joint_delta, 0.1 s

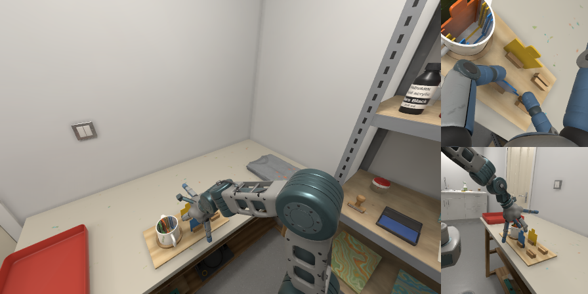R joints 98 -113 5 125 9 14 99, 485 -96 127, 59 1 -81, 1 -100 0, 41, tips 0 -30 158, 124 0 138, 0 30 158, -124 0 138. Torso joints 525. Base. Camera 14 110 725, 71 -52 -48, -59 -81 0

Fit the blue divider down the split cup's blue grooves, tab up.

R499502519514499466505499t500500500i500500500m500500500r500500500 B500500500
